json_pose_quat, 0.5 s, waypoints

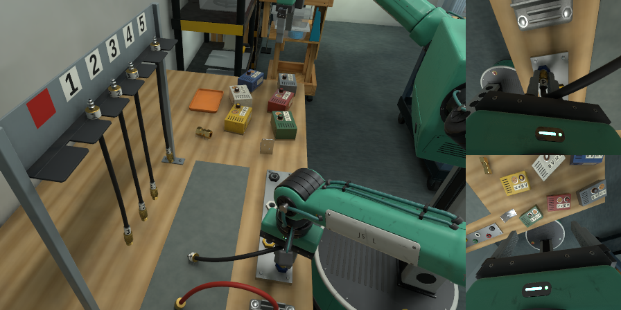R 571 -74 1116, 0 0 -100, 0 -100 0, 110. L 387 527 844, -1 0 -100, 99 -13 -1, 17. Camera 380 922 1450, 25 -72 -64, -93 -35 4
{"right": {"position": [0.571, -0.074, 1.116], "rotation": [0.001, 1.000, 0.000, -0.001], "gripper": 0.110}, "left": {"position": [0.387, 0.527, 0.844], "rotation": [0.001, -0.752, -0.659, 0.003], "gripper": 0.017}}

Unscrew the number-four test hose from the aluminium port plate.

{"right": {"position": [0.572, -0.074, 1.115], "rotation": [0.000, 1.000, 0.000, -0.001]}, "left": {"position": [0.389, 0.524, 0.844], "rotation": [0.002, -0.907, -0.421, 0.003], "gripper": 0.030}}
